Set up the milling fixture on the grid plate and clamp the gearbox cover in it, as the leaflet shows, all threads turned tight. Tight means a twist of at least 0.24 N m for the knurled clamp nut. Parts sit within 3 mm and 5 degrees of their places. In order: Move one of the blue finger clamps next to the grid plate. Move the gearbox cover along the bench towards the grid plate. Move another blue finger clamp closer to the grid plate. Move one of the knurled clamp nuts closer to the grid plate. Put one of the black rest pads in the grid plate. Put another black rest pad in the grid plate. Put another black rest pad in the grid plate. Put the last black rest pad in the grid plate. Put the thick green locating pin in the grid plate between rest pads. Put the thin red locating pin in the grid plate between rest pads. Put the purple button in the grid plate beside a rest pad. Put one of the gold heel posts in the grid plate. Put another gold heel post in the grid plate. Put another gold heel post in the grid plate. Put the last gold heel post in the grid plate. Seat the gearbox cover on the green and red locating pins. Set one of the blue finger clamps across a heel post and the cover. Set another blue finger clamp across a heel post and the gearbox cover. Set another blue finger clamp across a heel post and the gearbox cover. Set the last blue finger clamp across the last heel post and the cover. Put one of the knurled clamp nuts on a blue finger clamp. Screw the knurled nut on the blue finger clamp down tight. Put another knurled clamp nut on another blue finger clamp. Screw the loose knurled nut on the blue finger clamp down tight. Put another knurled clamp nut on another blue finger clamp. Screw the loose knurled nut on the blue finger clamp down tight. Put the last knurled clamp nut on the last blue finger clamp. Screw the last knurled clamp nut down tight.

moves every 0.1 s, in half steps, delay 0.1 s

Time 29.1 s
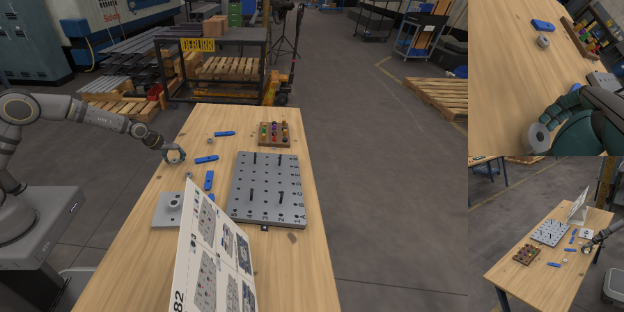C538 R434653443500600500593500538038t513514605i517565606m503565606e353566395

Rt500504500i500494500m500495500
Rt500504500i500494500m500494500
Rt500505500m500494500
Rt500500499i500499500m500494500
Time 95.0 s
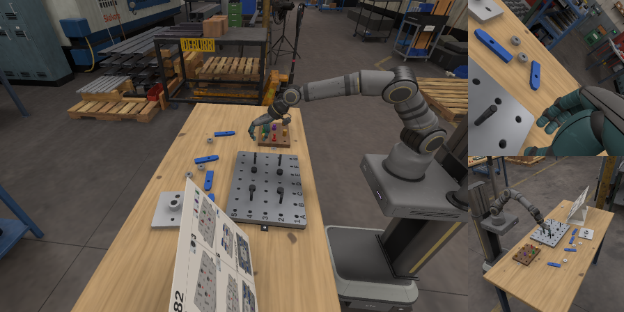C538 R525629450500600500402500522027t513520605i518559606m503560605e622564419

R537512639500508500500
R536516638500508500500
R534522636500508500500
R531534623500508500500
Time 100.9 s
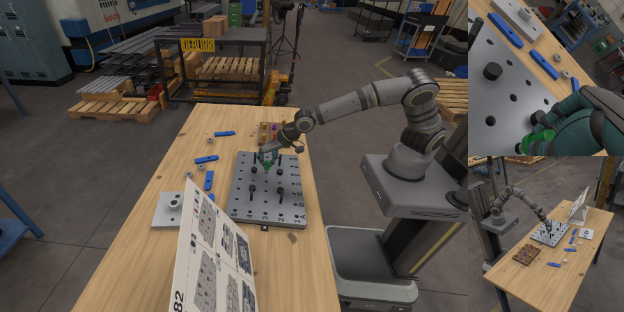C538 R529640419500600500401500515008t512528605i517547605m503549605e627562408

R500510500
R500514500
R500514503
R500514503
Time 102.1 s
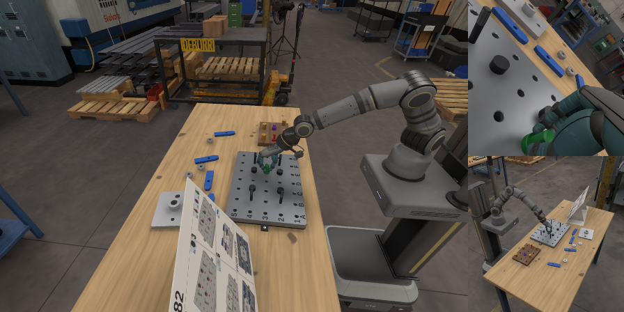C538 R529645418500600500401500515011t512525605i518548606m503551606e626563408

Rt501492500i500511500m500508500
Rt501495500i500509500m501507500
hold
hold
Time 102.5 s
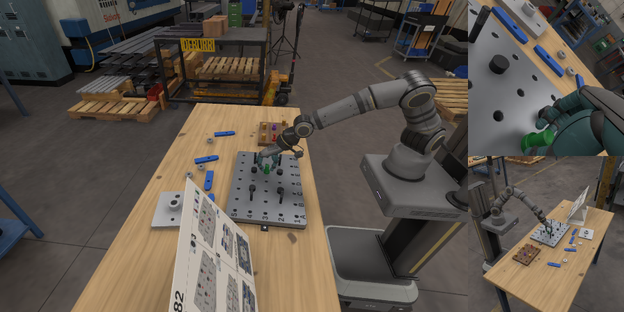C538 R529645418500600500401500515027t512519605i517558606m503558606e626563408

hold
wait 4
R500484500
R501466501t500502500i500498500m500498500
R501444504
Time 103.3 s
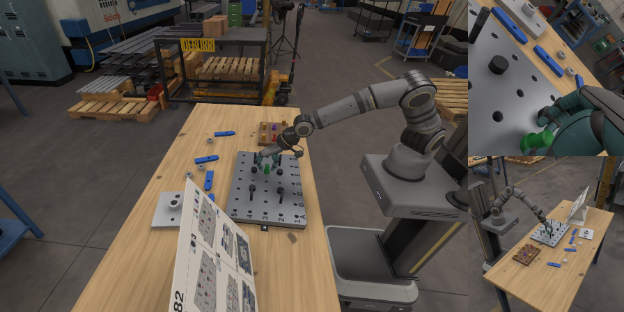C538 R529644418500600500401500515028t512519605i518559606m504559606e626563408

R502430511
R509422537
R518422565
R528442596
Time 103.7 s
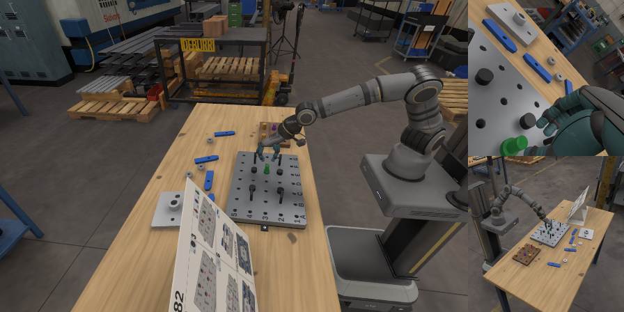C538 R530632421500600500401500515024t513521605i518557606m504557606e629560409

R534468615
R535494625
R536510629
R536520629
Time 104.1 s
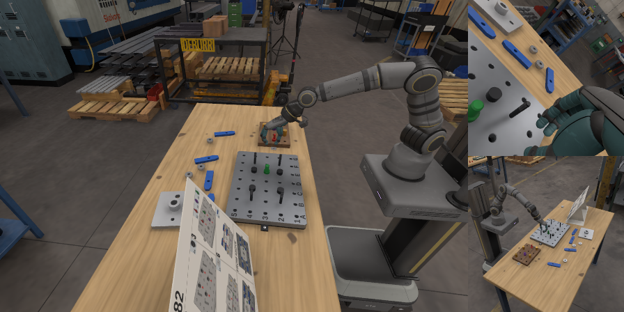C538 R535627440500600500401500515024t513521605i518557606m504557606e633556417

R538524628
R536530626e491508546
R535534622501498499500e486512547
R530538608
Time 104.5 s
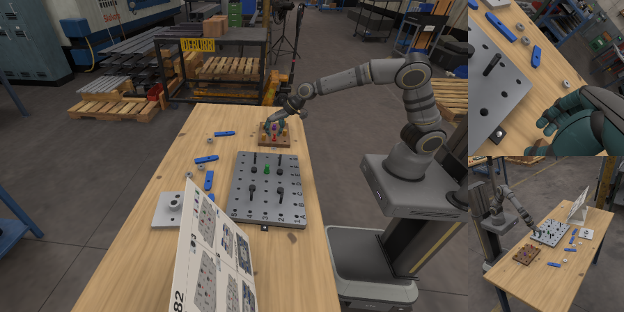C538 R542632464500600500401500514024t513521605i518557606m504557606e633557428

R525542590
R517544560500500500500
R510548534
R505546514
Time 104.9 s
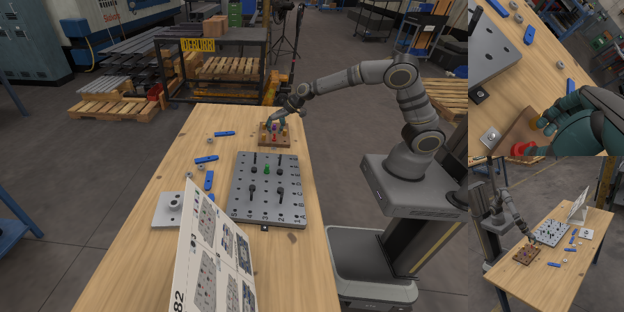C538 R545638475500600500401500514024t513521605i518557606m504557606e631559434

R501542504
R501528501
R500514500
hold
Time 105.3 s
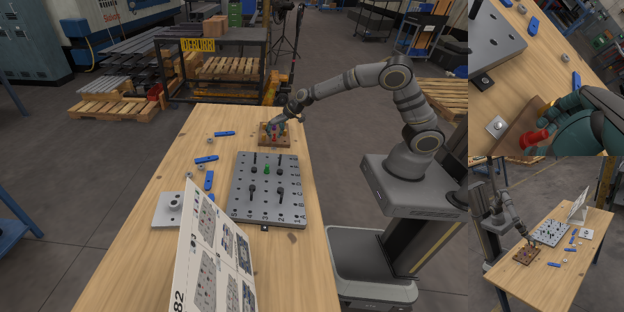C538 R546645476500600500401500514024t513521605i518557606m504557606e629561436

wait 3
R500500497t500504500i500496500m500496500
Rt500506500i500494500m500494500
Rt500506500i500494500m500494500
Rt500506500i500494500m500494500
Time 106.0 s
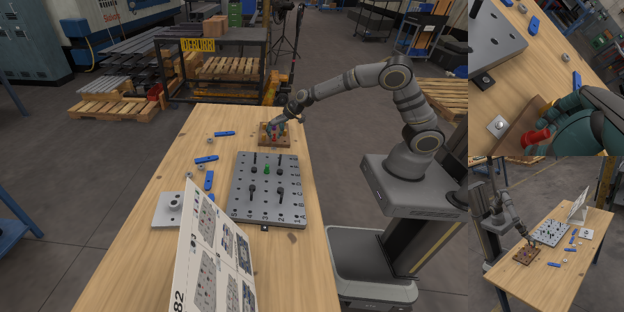C538 R546645476500600500401500514018t513524605i518554606m504554606e629561436

Rt500506500i500494500m500494500
Rt500506500i500493500m500494500
Rt500506499i500493499m500494499
Rt500504499i500497499m500499499
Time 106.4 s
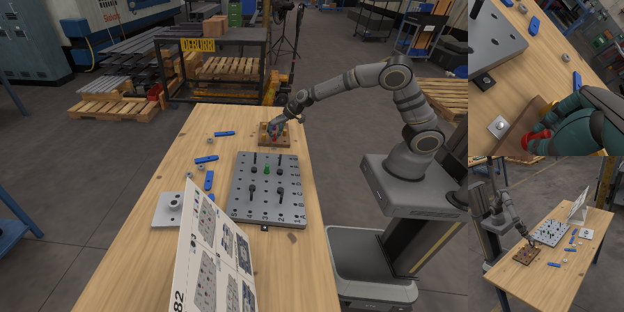C538 R546645476500600500401500514004t513530605i518548606m504547606e629561436

Rt501508497i500495497m500499498
Rt501512496i499493497m500498498
R500496500m500496498
R500482500t501511496
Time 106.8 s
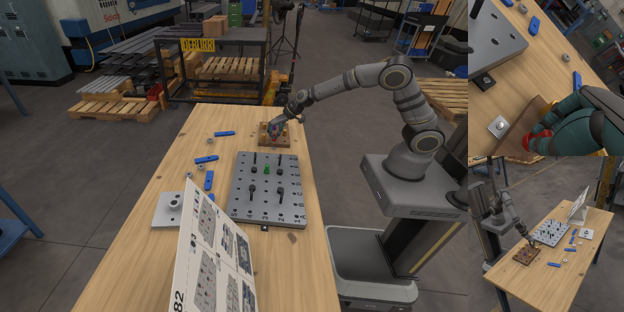C538 R546645476500600500401500514002t513532605i518546605m503547605e629561436

R500464500i500492497
R497442494
R494428481500498500500
R487424450500496500500
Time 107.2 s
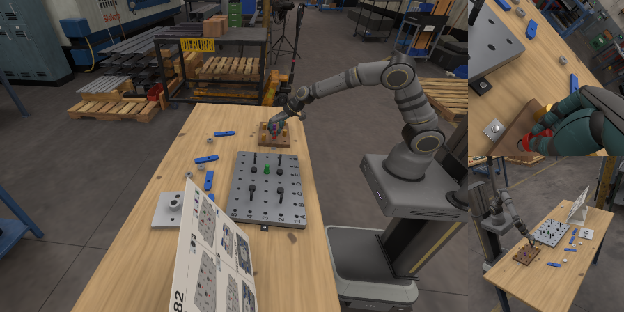C538 R546639475500600500401500514001t512533604i519546606m503546605e631559434

R480430418500494500500t502511496i498491496
R474448391500492503500m501496498
R471466378500492503500t503511496
R471482373500492503500
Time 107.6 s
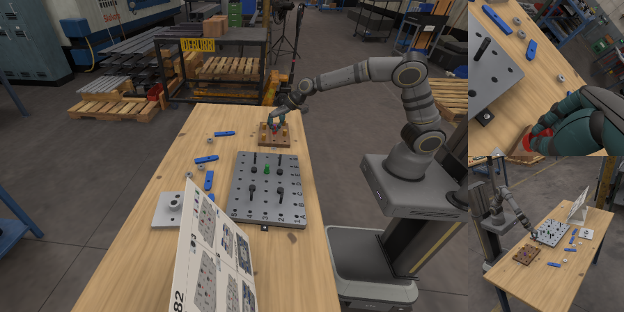C538 R543629464500600500401500511000t512533604i518546605m503546605e634556429

R468492370499492501500
R470498368499492501500
R467500368t502508497i499494498m500497499
R468500367500494503500
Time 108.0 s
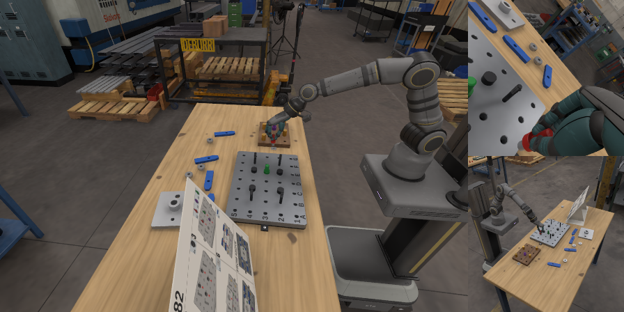C538 R537627440498600500400498506001t512533604i518546605m504546605e635555420

R470500368500492503500
R470502368500492503500e486516445
R468506370500492503500
R468516372500492503500
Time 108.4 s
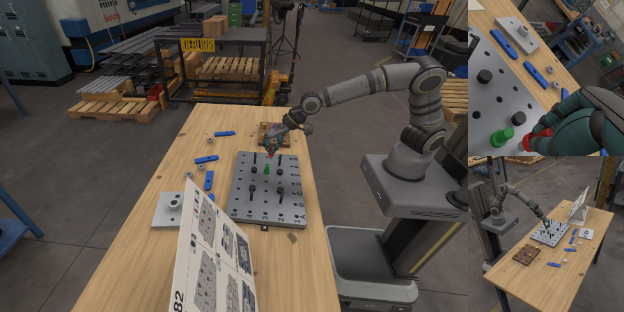C538 R533627421497600500400497503001t512533604i517547606m503546605e634556414

R471526378
R477540400499494501500
R484550426499494501500
R491552457
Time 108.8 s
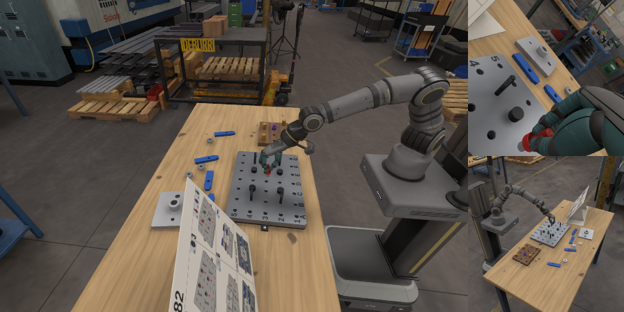C538 R528631400496600500400496499001t512533604i517547606m503546605e630561405

R495546480
R497530494
hold
hold
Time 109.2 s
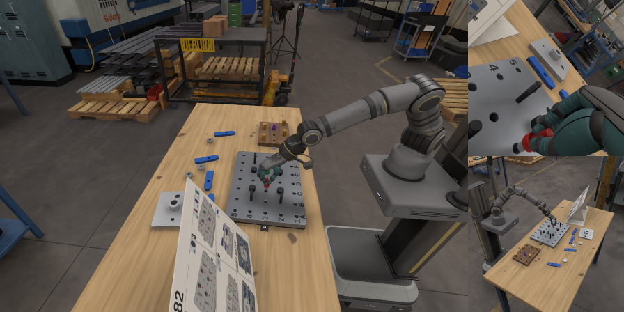C538 R526639394496600500400496497001t512533604i517547606m503546605e627564402

hold
hold
R501498501501500501500
R503498500
R504500499501500504500
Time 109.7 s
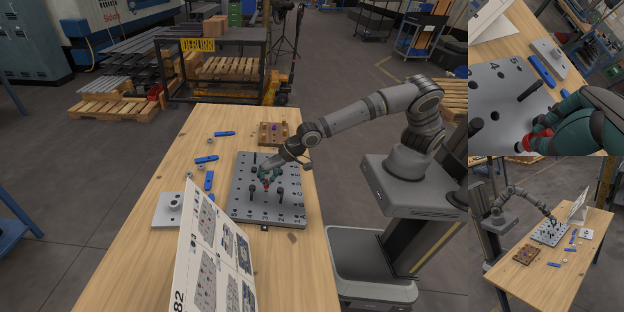C538 R527640394495600500400495497001t512533604i517547606m503546605e627564402

R503506500
R501510501
R501514501
R501514501t503508498i500492497
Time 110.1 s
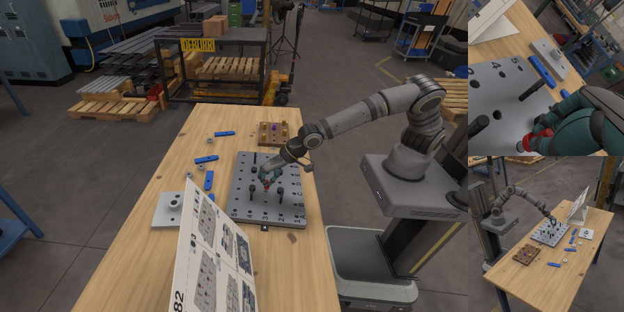C538 R527641394494600500400494497001t512533604i517547606m503546605e627564402

R501514501
R500514503
R500514503t502507498i499494498m500498499
Rt500503499i499498499m500499500
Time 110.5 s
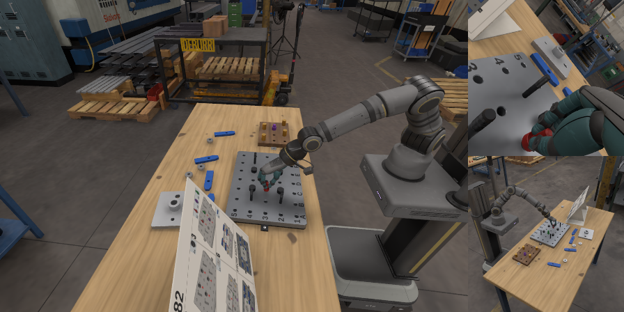C538 R527643394494600500400494497001t513532605i518546605m503546605e627565402

R500506500t500499500i500501500m500501500
Ri500501500
Rt500498500i500502500m500502500
Rt500498500i500502500m500503500
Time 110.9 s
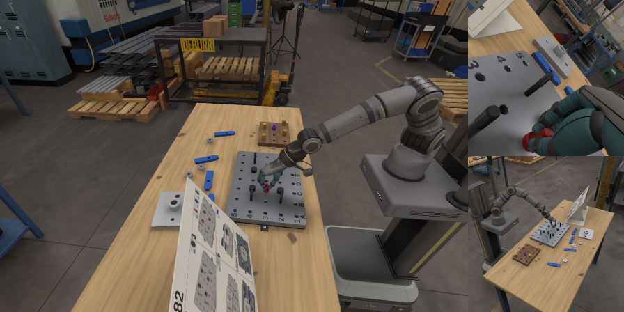C538 R527644394494600500400494497004t513531605i518548606m503547605e626565402

Rt500495500i500505500m500505500
Rt500491500i500509500m500511500
Rm500509500
Rm500505500
